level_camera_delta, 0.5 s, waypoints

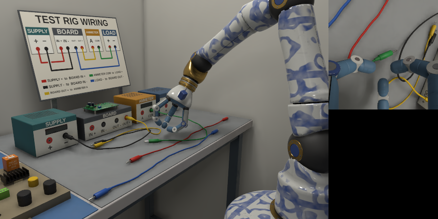R -4 277 848, -50 83 -25, -75 -28 60, 26, tips 0 -21 133, 18 10 132, -18 10 133. Base. Camera 323, 0 25 97, 100 0 0

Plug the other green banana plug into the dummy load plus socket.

R484537488500483501499t500500499i500500500m500500500 B500500500
